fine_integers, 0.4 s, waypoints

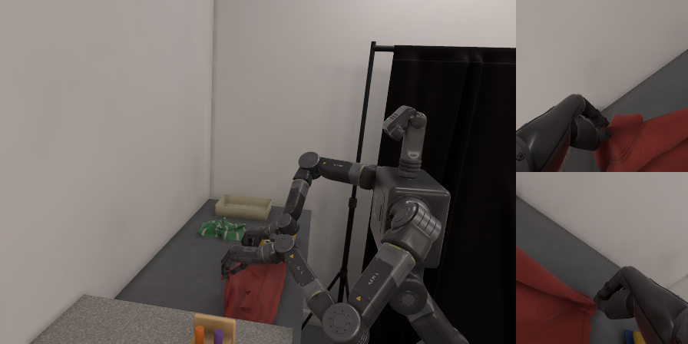R 546 -160 52, 34 -7 -94, 92 -18 35, 0, tips 12 42 124, 21 48 125, 5 51 127, -13 47 121, -28 49 109. L 550 147 131, 51 1 -86, -86 0 -51, 0, tips 16 -37 125, 23 -51 126, 7 -49 126, -13 -47 122, -28 -49 109. Base. Camera 307 1186 760, 15 -96 -26, -98 -17 6
54557,-16028,5237,22012,18116,3248,0,1245,4237,12411,2107,4804,12492,475,5105,12691,-1284,4663,12118,-2779,4880,10897,55005,14699,13140,-19206,19144,-5180,0,1635,-3703,12464,2258,-5066,12582,700,-4861,12601,-1267,-4740,12197,-2753,-4918,10917,0,0,0

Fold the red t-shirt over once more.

53673,-15980,4689,22004,18060,3275,14,1980,7773,10491,1877,2718,11428,501,3708,11895,-1284,4657,12119,-2770,4876,10897,52929,14690,11212,-18940,18907,-5555,21,2040,-7379,10510,1807,-2834,11466,472,-3689,11923,-1266,-4822,12195,-2768,-4941,10915,20,-34,2
